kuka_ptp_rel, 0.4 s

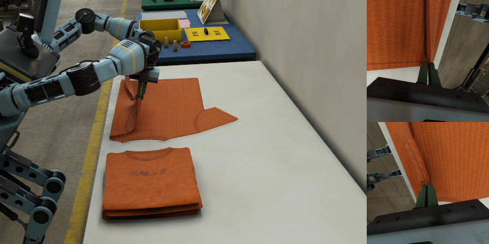R joints 142 11 -93 58 113 -107 -39, 587 -80 920, -24 0 -97, 97 0 -24, 3. L joints -18 138 33 74 132 -100 -78, 503 422 848, -50 -1 -87, -87 1 50, 5. Torso joints 250. Base. Camera 700 -1804 1584, 3 91 -41, 100 -5 -3

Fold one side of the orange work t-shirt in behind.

R: PTP_REL {A1 -3.25, A2 -2.41, A3 -0.79, A4 -5.72, A5 -2.92, A6 1.49, A7 -4.14}
R: GRIP(0.0)
L: PTP_REL {A1 -2.82, A2 1.81, A3 0.27, A4 -3.64, A5 0.86, A6 -1.66, A7 -1.47}
L: GRIP(6.6)
